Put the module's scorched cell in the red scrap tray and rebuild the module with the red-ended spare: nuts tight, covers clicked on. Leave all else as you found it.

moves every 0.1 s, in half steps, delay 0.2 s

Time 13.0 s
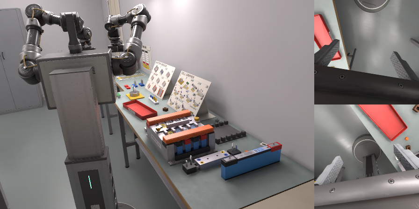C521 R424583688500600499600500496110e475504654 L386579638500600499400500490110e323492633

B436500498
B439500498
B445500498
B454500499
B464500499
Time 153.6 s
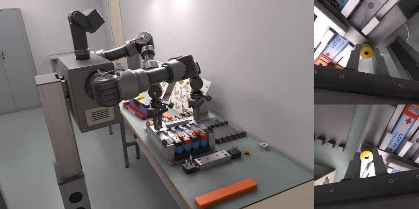C521 R547651577500600500436500423025e527562523 L491651555500600500432500426025e480541601

R499504504500618500500e499502502 L497504503500622500500e501506503
R499504504500618500500e501506503 L499504504500620500500
R499504504500618500500e500504500 L499504504500620500500e500498500
R499504504500616500500e500502500 L499504504500620500500e501506503
R499504502500612500500 L499504504500616500500
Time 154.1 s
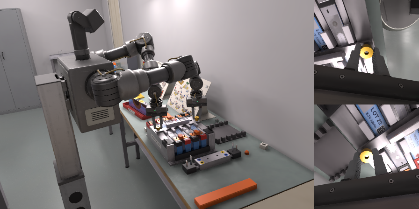C521 R547651577500600500401500512025e527562523 L491651555500600500402500519025e480542601

R499504502500596500500 L499504504500598500500
R501504503500572500511e498514499 L499504504500574500511
R501504503500540500500 L500504504500540500500
L500504504500516500500
hold
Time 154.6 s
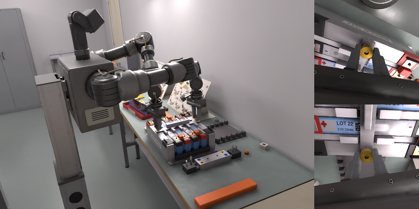C521 R547651577500600500444500583031e527564523 L491651555500600500452500588025e480541600

R500500500500496500500 L500500500500496500500
R498498499500470500500 L499498497500470500500
R498498499500438500500 L499498497500440500500
R500500500500408500500 L500500500500410500500
R500500500500392500500e495472502 L499500502500390500500
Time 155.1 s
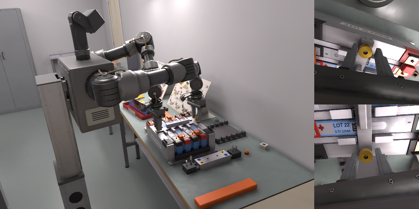C521 R547651578500600500448500585036e527564523 L491652555500600500456500590036e480541600

R500500500500382500500 L500502500500380500500
R500500500500378500500 L501500498500378500500
R500500500500378500500 L498502499500380500500
R500498500500380500500 L500500500500380500500
R498498499500380500500e497486501 L499500502500378500500e500518506
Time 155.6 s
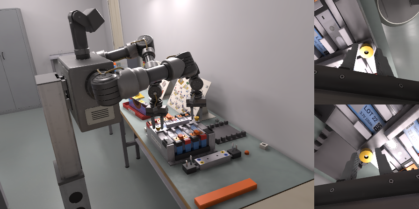C521 R547651578500600500400500505036e526559524 L491652555500600500401500515036e481546604

R498500499500378500500e501500498 L500498500500378500500
R500500500500380500500 L498500499500380500500
R500500500500380500500e500498500 L499500497500378500500
R500500500500378500500e500500500 L500500500502378501500
R500500500500378500500e500504500 L500500500500380500500
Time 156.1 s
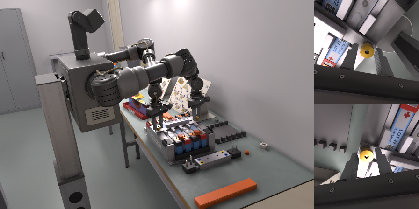C521 R547651577500600500436500423036e526556524 L491651555500600500429500430036e481551607

R500500500500378500500e500500500 L500500500500378500500
R500500500500378500500e500500500 L500500500500378500500
R500500500500378500500e500500500 L500500500502378501500e501506496
R500498500500378500500e500498500 L500500500502378501500e501494498
R500498500500380500500e500500500 L498500499500378500500
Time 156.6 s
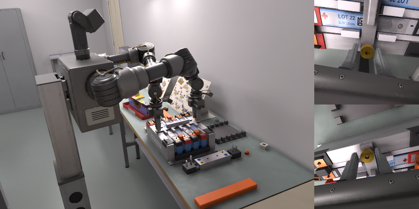C521 R547651577500600500544500410036e526556524 L491651555500600500535500406036e481557609

R500500500500380500500e500502500 L498500499500380500500e500506500
R500500500500380500500e500500500 L500500500500380500500e500494494
R500500500500378500500e500500500 L500500500500378500500
R498500499500378500500e500502500 L500500500500378500500
R500500500500378500500e500500500 L500500500500378500500e500502500
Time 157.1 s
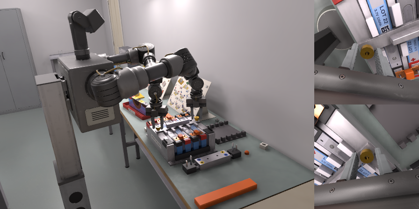C521 R547651578500600500600500493036e525555524 L491651555500600500599500483036e481557609

R500500500500378500500 L500500500500378500500e500492494
R500500500500382500500 L500500500500384500500
R499500497500400500500 L498500499500402500500
R498500499500428500500e497492503 L498500499500426500500
R500500500500460500500 L500500500500458500500
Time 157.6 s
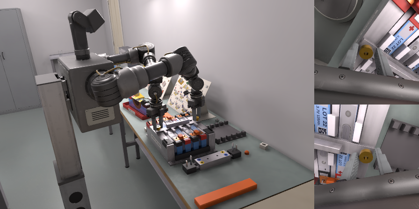C521 R547651578500600500556500583036e525553525 L491652555500600500564500576036e481557609

R500500500
hold
R500498500500502500476 L500500500500502500476
hold
L500500500500500500500
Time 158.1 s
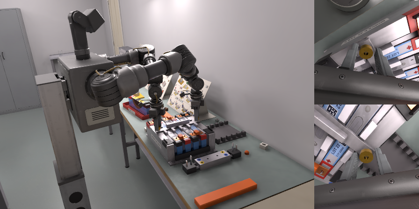C521 R547651577500600500525500597036e524552525 L491652555500600500534500594036e481559610

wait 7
R499502502
hold
hold
R501502503500528500500 L499500502500530500500
R501502503500562500500 L499500502500562500500e500484494
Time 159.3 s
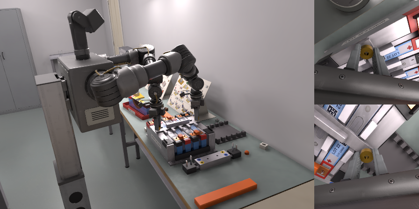C521 R547651577500600500526500597026e524552525 L491652555500600500535500594025e481559610

R501502503500592500500 L499500502500594500500
R501502503500608500500 L499500502500610500500
R501502503500618500500 L500500500500618500500
R501502503502620501500 L500500500500620500500e501474487
R501502503502622501500 L500500500500622500500
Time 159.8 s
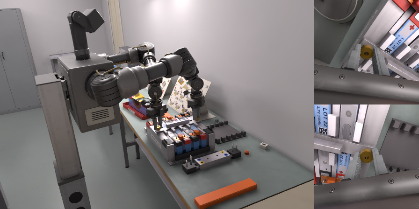C521 R547651577500600499572500569025e525556525 L491652555500600500580500560025e481556609

R499502502500620500500 L498500499500620500500
R499502502501620498500e501520496 L498500499500622500500
R499502502501620498500e503512497 L497500501500622500500
R499502502501620498500e503506499 L497500501500622500500
R499502502500620500500e502504501 L497500501500620500500
